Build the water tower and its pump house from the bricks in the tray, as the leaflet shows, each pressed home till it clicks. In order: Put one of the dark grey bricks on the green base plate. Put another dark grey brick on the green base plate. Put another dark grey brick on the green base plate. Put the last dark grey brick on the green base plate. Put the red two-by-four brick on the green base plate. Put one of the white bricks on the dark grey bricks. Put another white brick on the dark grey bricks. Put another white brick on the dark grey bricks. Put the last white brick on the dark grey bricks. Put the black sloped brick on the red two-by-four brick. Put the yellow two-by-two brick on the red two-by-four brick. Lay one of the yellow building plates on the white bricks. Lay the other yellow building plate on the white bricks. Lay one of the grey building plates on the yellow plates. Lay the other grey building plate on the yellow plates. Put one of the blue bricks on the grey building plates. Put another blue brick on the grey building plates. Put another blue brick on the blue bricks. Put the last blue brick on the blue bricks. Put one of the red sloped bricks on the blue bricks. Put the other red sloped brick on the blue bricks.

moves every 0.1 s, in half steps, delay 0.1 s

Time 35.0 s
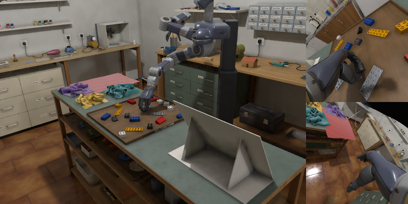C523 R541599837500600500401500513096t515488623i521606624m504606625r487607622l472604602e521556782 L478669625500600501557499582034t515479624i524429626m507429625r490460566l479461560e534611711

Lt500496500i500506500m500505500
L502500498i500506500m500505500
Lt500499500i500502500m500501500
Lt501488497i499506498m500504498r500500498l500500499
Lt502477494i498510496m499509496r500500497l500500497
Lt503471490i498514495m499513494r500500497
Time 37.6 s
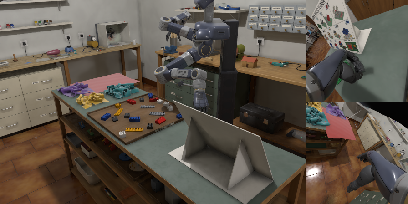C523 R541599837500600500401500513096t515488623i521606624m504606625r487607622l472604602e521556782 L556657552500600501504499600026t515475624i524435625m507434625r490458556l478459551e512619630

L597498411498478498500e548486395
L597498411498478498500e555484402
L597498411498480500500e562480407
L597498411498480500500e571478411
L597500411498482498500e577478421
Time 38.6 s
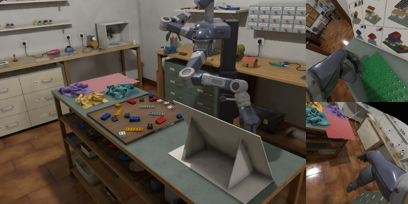C523 R541598837500600500401500513096t515488623i521606624m504606625r487607622l472604602e521557782 L603661510500600502473498596026t515475624i524435625m507434625r490458556l478459551e546611590

L503524495
L500518500
L500512502
L500506502
Lt504472490r500499500
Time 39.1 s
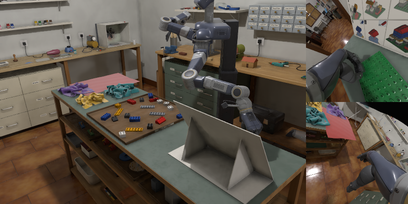C523 R541598837500600500401500513096t515488623i521606624m504606625r487607622l472604602e521557781 L604666509500600501472499596026t515475624i524435625m507434625r490458556l478459551e547613591

hold
hold
hold
hold
L503498504
hold
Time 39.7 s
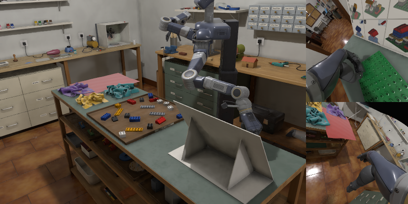C523 R541598837500600500401500513096t515488623i521606624m504606625r487607622l472604602e521557782 L604666509501600501472500596026t516475624i524434625m507434625r490457556l478459551e547613591

hold
hold
L500504502500496500500
L498508500500492500500
L498510500
L500510500
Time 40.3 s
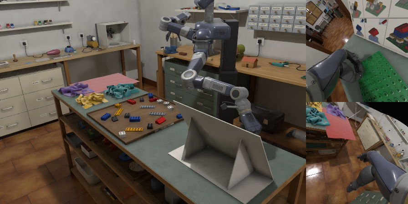C523 R541598837500600500401500513096t515488623i521606624m504606625r487607622l472604602e521557782 L603668509501600501469500595026t516475624i524434625m507434625r490457556l478459551e547614591

L502512502
L502516502
L502522502
L502526502
L502524502
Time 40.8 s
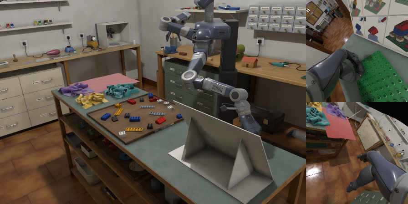C523 R541599838500600500401500513096t515488623i521606624m504606625r487607622l472604602e521556782 L603670509501600500469501595026t516475624i524435625m507434625r490457556l478459551e547615592

hold
L502524502502500502500
Lt502472491
L502520502
L502512502
L502502502t502479494i499511497m499510497
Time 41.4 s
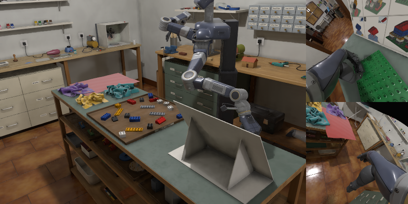C523 R541599838500600500401500513096t515488623i521606624m504606625r487607622l472604602e521557782 L603670509500600500469500595026t516475624i524435625m507434624r490457556l478459551e547615592

L502500502t500493499i500504499m500504499
Lt500501500i500499500m500499500
Lt500502500i500498500m500498500
Lt500503500i500497500m500497500
Lt500504500i500496500m500496500
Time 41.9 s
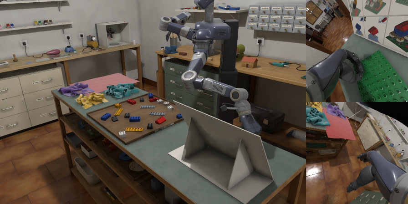C523 R541598837500600500401500513096t515488623i521606624m504606625r487607622l472604602e521557781 L603670509500600500469500595031t515478624i524432625m506432625r490457556l478459551e547615592

Li499494500m500495500r500501502l500501503
Lt500501500r500502506
Li500497500r500501504l501502506
Lr500501503l501501503
L500494502r500500502
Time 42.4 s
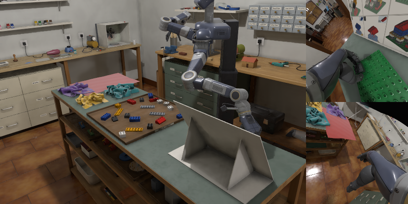C523 R541598837500600500401500513096t515488623i521606624m504606625r487607622l472604602e521557782 L603670509500600500469500595039t515480624i524426625m506427625r490459561l479461556e547615592

L497472505l500500502e489484498
L490450512t500502500i500498500m500498500r500500502e476476500
L460444536500504500500r500500502e447486520
L431454564500508500500m500498500r500500502l500500502e421500545
L410472582500510500500r500500502e411512568
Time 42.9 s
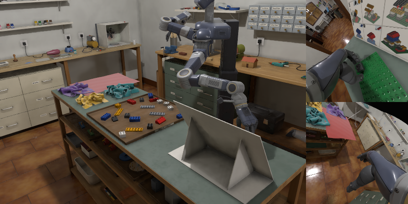C523 R541598837500600500401500513096t515488623i521606624m504606625r487607622l472604602e521556781 L595659516500600500471500596042t515482624i524424625m507425625r490459564l478461558e536612596

L403490591502510500500e412520584
L399498592502512502500l501500501e420522594
L397500589500514502500r500501501e428520603
L396502585502514502500e437516609
L391502580502514502500e446510616
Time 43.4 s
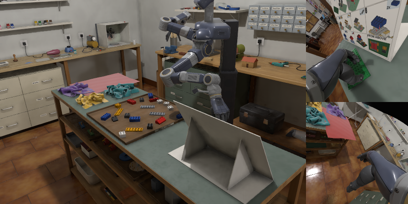C523 R541599837500600500401500513096t515488623i521606624m504606625r487607622l472604602e521556782 L567658540500600499482501598043t515482624i524424625m507424625r490460566l479461560e515618623

L385500570502512500500e455502618
L380500563502512500500e465498616
L377500558502514502500e476492610
L375500550500514502500e486488600
L373500540500514500500e492484585
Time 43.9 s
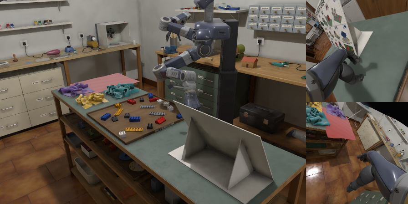C523 R541598837500600500401500513096t515488623i521606624m504606625r487607622l472604602e521556782 L534658557500600499494501600043t515482624i524424625m507424625r490460566l479461560e507617654

L372500532502512500500
L369498529502512502500
L371498526500512502500
L384502524500510500500e500486531
L404502520500508500500e497486519
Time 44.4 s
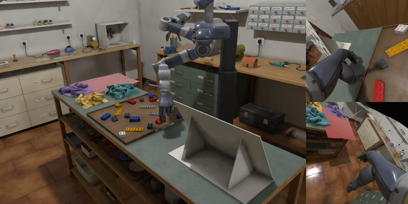C523 R541598837500600500401500513096t515488623i521606624m504606625r487607622l472604602e521556782 L496658565500600500506500600043t515482624i524424625m507424625r490460566l479461560e506613668

L430502515e500494510
L455504508500502502500e501500504
L478504504e500500502
hold
hold
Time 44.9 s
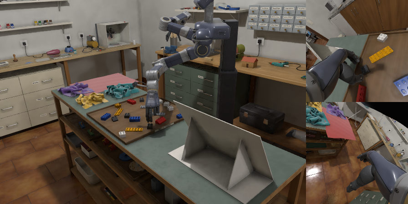C523 R541599837500600500401500513096t515488623i521606624m504606625r487607622l472604602e521556782 L487659567500600500507500600043t515482624i524424625m507424625r490460566l479461560e506612669

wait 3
L504500497
hold
L502500498
hold
hold
L500522502500502500500
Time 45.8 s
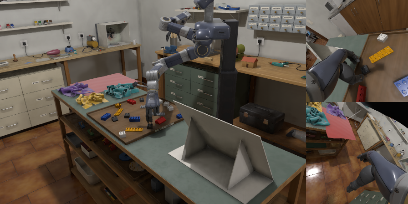C523 R541599837500600500401500513096t515488623i521606624m504606625r487607622l472604602e521556782 L487659567500600500507500600043t515482624i524424625m507424625r490460566l479461560e506612669

L496546503
L496550501
L500540500t500496500i500504500m500504500
L502522500i500505500
Lt500496500i500505500m500505500
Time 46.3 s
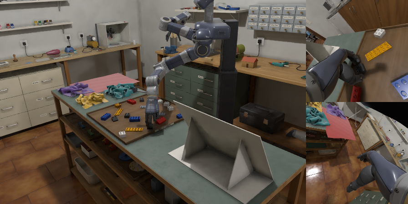C523 R541599837500600500401500513096t515488623i521606624m504606625r487607622l472604602e521556782 L487669567500600500508500600039t515481624i524426625m507426625r490460566l479461560e509618669

Lt500496500i500505500m500504500
Li500505500m500504500
L502500500t499497500i500505500m500504500
Lt499500500i500506500m500505500
Li500501500m499500500
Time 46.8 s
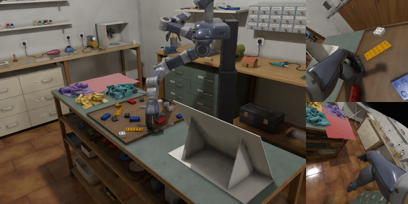C523 R541599837500600500401500513096t515488623i521606624m504606625r487607622l472604602e521556782 L487669567500600500508500600030t515477624i524433626m507432625r490460566l479461560e509618669

Lt501489498i499505499m500503499r500500499l500500499
Lt502477494i498509497m500507497r500500497l500500497
L502496500t503471490i498513495m500512495
L506476499t503473491i498514495r500500497l501500497e492484501
L513452495t503473491i498516495m499514495r500500497l501499497e488476502
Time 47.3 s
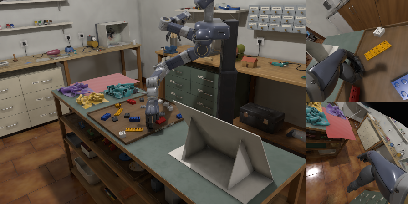C523 R541599837500600500401500513096t515488623i521606624m504606625r487607622l472604602e521556782 L487668567500600500508500600026t515474624i524434625m507433625r490460563l479461557e508617669

L544444488500498500500e489478496
L579448479500494498500r500500497l500500498e490482488
L607468472500490500500r500499497l500500498e492492477
L620486467500490500500e495502464
L623498463500490500500i498515495r500499498l500499498e497508452
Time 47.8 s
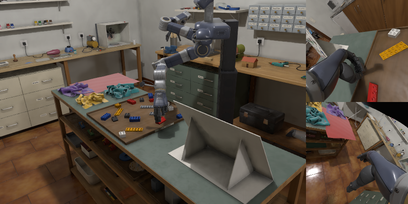C523 R541599837500600500401500513096t515488623i521606624m504606625r487607622l472604602e521556782 L505657562500600500503500600026t515475624i524434625m506434625r490460559l479460553e506613664

L623500461500488500500e499510441
L622500457500488500500e503510428
L619498451500488500500r500499499l500499499e507508417
L616500444500488500500e513506406
L610500437500488500500e520502399
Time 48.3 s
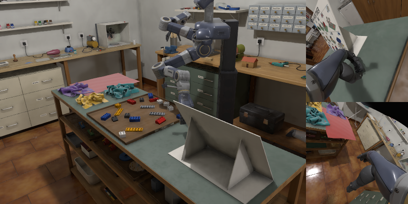C523 R541599837500600500401500513096t515488623i521606624m504606625r487607622l472604602e521556782 L538657550500600500492500600026t515475624i523434625m506434625r490459557l478459552e507615643

L605500429500488500500r499499499e529498395
L599498422500488500500e537494393
L596498417498488498500e546488396
L593498411498488498500
L589498408498488500500
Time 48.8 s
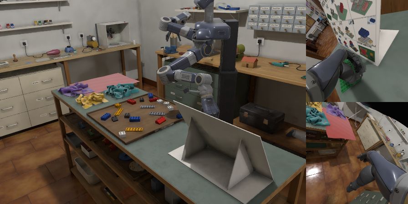C523 R541598837500600500401500513096t515488623i521606624m504606625r487607622l472604602e521556782 L565657530500600500482500598026t515475624i523434625m506434625r490458556l478458551e518613613

L585500409498488500500
L576506415498490500500
L566512427498492498500e566486441
L547522448
L527528469498498500500
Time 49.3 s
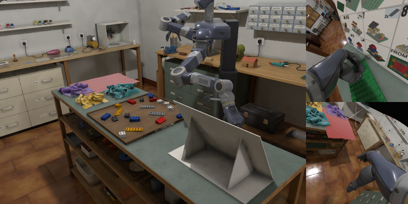C523 R541598837500600500401500513096t515488623i521606624m504606625r487607622l472604602e521556782 L586659507500600501473500596026t515475624i523434625m506434625r490458556l478458551e537609594

L510530486498498500500
L501524496
L500518502
L500512502
L500506502
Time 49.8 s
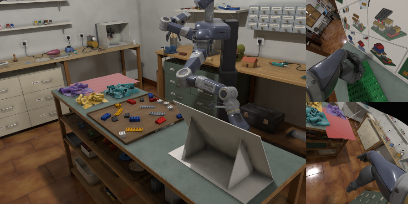C523 R541598837500600500401500513096t515488623i521606624m504606625r487607622l472604602e521556782 L588666504500600500472500596026t515475624i523434625m506434625r490458556l478458551e540612594

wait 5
L500498502
hold
hold
hold
L504502501500496500500
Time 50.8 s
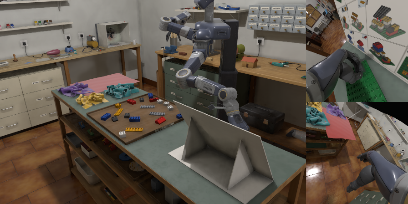C523 R541598837500600500401500513096t515488623i521606624m504606625r487607622l472604602e521556782 L587666505500600500472500596026t515475624i523434625m506434625r490458556l478458551e540612594

L506508499500494500500
L504510499500496500500
L504510501
L502512502
L502516502
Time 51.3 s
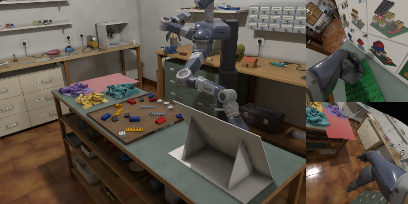C523 R541598837500600500401500513096t515488623i521606624m504606625r487607622l472604602e521556782 L588668504500600499469501595026t515475624i523435625m506434625r490458556l478458551e540613594

L502524502
L502530502
L500530502
hold
hold
L500512502e496496499
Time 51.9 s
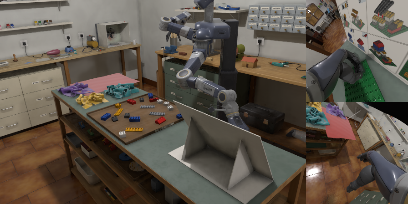C523 R541599838500600500401500513096t515488623i521606624m504606625r487607622l472604602e521556782 L588669504501600498469502595026t515475624i523435625m506434625r490458556l478458551e541614594

L500496502
L502492500
L502492502
L501496504
L501502504
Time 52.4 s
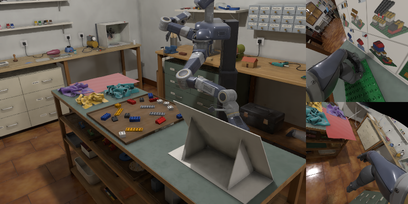C523 R541598837500600500401500513096t515488623i521606624m504606625r487607622l472604602e521557781 L588668504500600500469500595026t515475624i523435625m506434625r490458556l478458551e540613594

L502512502
L502516502
L502522502
L502528502
L502526502
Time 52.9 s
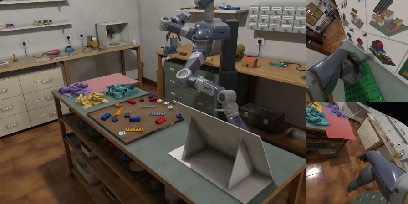C523 R541599838500600500401500513096t515488623i521606624m504606625r487607622l472604602e521556782 L588670504500600499469501595026t515475624i523435625m506434625r490458556l478458551e540614594

hold
hold
hold
L502512502
L502500502t502478494i499511497m499509497
L502498502t501493499i500504499m500504499
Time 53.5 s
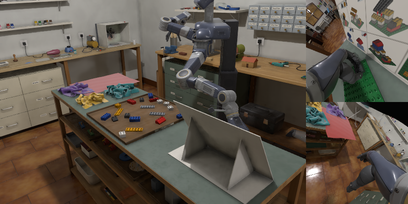C523 R541599838500600500401500513096t515488623i521606624m504606625r487607622l472604602e521557782 L588669504500600499469501595026t515475624i523435625m506434625r490458556l478458551e540614594

L502500502t500501500i500499500m500499500
L502500502500498500500t500502500i500498500m500498500
Lt500503500i500497500m500497500
Lt500503500i500496500m500496500
Lt500504500i500494500m500495500r500500503l501502502
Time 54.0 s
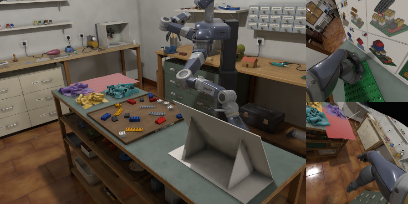C523 R541598837500600500401500513096t515488623i521606624m504606625r487607622l472604602e521556782 L588669504501600500468500595032t515479624i524432625m506431625r490458556l478458551e540614594

Lt500501500r500501504l501502503
Lr500500505l501502506
Lm500499500r500500504l500501505
L500494502r500500503
L497472507r500500502l500500502
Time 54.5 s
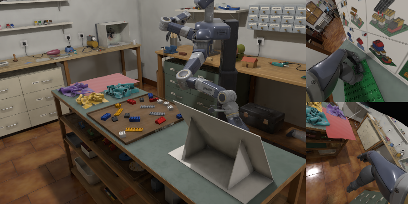C523 R541598837500600500401500513096t515488623i521606624m504606625r487607622l472604602e521556782 L588669504500600500468500595039t515480624i524426625m506427625r490458562l479461557e540614595

L490450514500502500500t500502500i500498500m500498500r500500502l500500502e476478504
L467444541500504500500e448480524
L440454570500506502500m500498500r500501501
L421472590500508500500r500501501
L415488597500508500500l501500500
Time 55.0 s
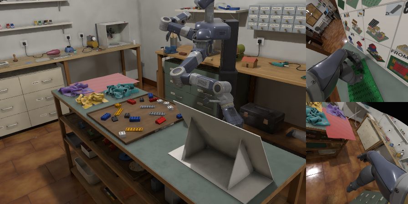C523 R541598837500600500401500513096t515488623i521606624m504606625r487607622l472604602e521557781 L578658515500600499471501596043t515482624i524425625m506424625r490459565l478461559e525612605

L413500600502508500500r500501501e428518603
L413500600502510502500e437512609
L413500600502510502500e448512615
L411500598502510500500e458510622
L406502595502510500500e469506626
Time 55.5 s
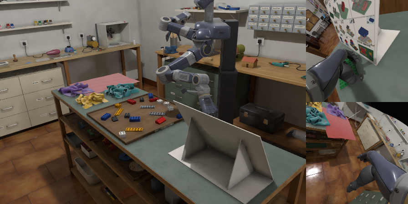C523 R541598837500600500401500513096t515488623i521606624m504606625r487607622l472604602e521556782 L554657542500600499480501598043t515482624i524425625m506424625r490460566l479461559e509616636

L403500591502510500500e479500628
L400500588502512500500e491496626
L398500584502512502500e502492620
L395500579502510502500e509486612
L392500575502510500500e515484601
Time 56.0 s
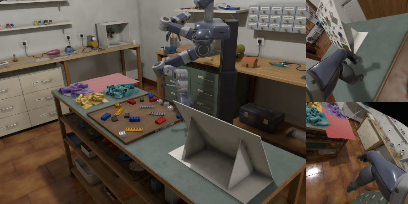C523 R541598837500600500401500513096t515488623i521606624m504606625r487607622l472604602e521556782 L526657566500600499490501599043t515482624i524425625m506424625r490460566l479461559e507615669

L389500572502512500500e521486588
L389500568500512500500e522484573
L386500562502510502500
L383500559502510502500
L382500557500510500500
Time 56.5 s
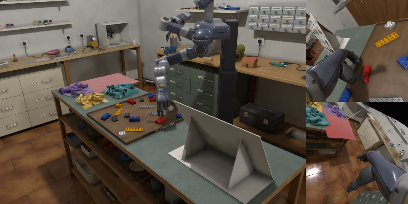C523 R541599837500600500401500513096t515488623i521606624m504606625r487607622l472604602e521556782 L495657585500600500499500600043t515482624i524425625m506424625r490460566l479461559e513612688

L382500555500510500500e505492515
L382500555502508500500e497488505
L384500552500508502500e493490495
L399500545500508502500e490492488
L415500536e489492484
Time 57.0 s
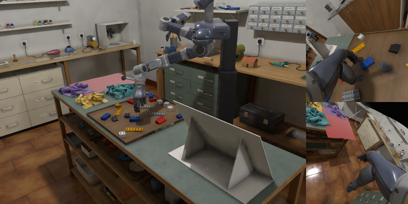C523 R541599837500600500401500513096t515488623i521606624m504606625r487607622l472604602e521556782 L463657600500600500508500600043t515482624i524425625m506424625r490460566l479461559e512610689

L440504528500504502500e489494486
L463506517e494498491
L483504507
hold
hold
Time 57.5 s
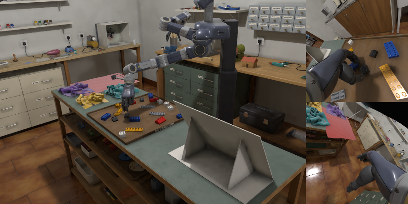C523 R541599837500600500401500513096t515488623i521606624m504606625r487607622l472604602e521556782 L451658605500600500510500599043t515482624i524425625m506424625r490460566l479461559e511609687

hold
hold
hold
L504500497
hold
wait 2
